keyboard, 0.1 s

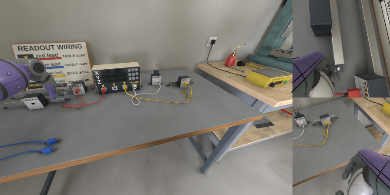R 335 128 175, -59 79 -14, 37 43 83, 15, tips 17 26 107, 17 68 108, 6 44 75, -10 40 66. L -443 325 523, 45 57 69, 62 -75 23, 22, tips 16 -20 106, 17 -71 108, 7 -44 74, -10 -40 66. Base. Camera 381, 0 58 82, 100 0 0

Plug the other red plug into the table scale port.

L> d3 f5 w2 k3 q1 j3 x11 index -1 3 0
